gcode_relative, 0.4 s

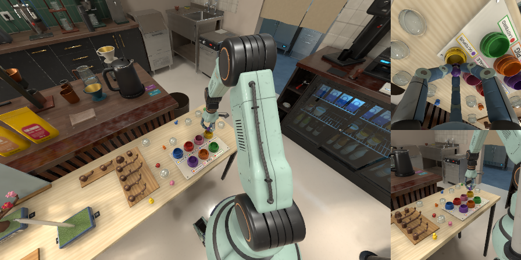R 448 -200 92, 0 0 -100, -36 93 0, 19, tips 0 -16 146, 16 9 147, -15 9 147. Base. Camera 35 168 754, 52 -34 -78, -54 -84 0

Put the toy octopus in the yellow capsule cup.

G91 G1 X0.1 Y-0.5 Z-2.4 A0.1 B0.0 C0.1 S4.2
M100 (index) -0.5 0.0 -1.3
